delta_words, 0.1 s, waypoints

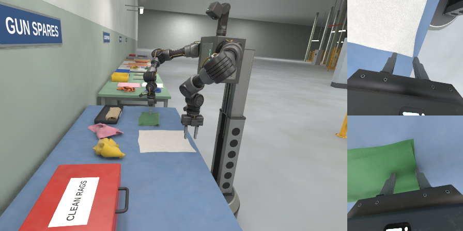R -148 535 1641, 0 100 0, -7 0 100, 51. L 126 469 1064, 0 100 0, 99 0 16, 43. Base. Camera 1351, 2 32 95, 100 -7 0

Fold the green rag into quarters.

R down 2 L away 1 B499500500
